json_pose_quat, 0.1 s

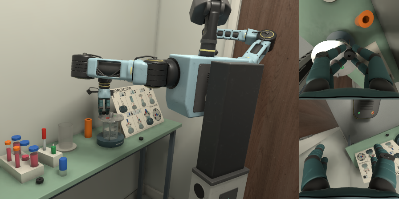R 366 -301 410, 0 0 -100, 0 100 0, 112, tips 19 -66 131, 19 66 131, -19 66 131, -19 -66 131. L 495 272 164, 0 0 -100, 97 -23 0, 12, tips 19 14 131, 19 -14 131, -19 -13 131, -19 13 131. Base. Camera -627 680 546, 82 -51 -24, -51 -86 8
{"right": {"position": [0.366, -0.301, 0.410], "rotation": [0.001, -0.001, -1.000, -0.001], "gripper": 0.112, "thumb": [0.019, -0.066, 0.131], "index": [0.019, 0.066, 0.131], "middle": [-0.019, 0.066, 0.131], "ring": [-0.019, -0.066, 0.131]}, "left": {"position": [0.495, 0.272, 0.164], "rotation": [0.002, 0.784, 0.621, -0.001], "gripper": 0.012, "thumb": [0.019, 0.014, 0.131], "index": [0.019, -0.014, 0.131], "middle": [-0.019, -0.013, 0.131], "ring": [-0.019, 0.013, 0.131]}, "base": [0.000, 0.000, 0.000]}

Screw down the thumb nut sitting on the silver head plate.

{"right": {"position": [0.366, -0.302, 0.411], "rotation": [0.000, -0.001, -1.000, 0.000]}, "left": {"rotation": [0.002, 0.576, 0.818, 0.000], "thumb": [0.019, 0.014, 0.132], "index": [0.019, -0.015, 0.131], "middle": [-0.019, -0.014, 0.131]}}
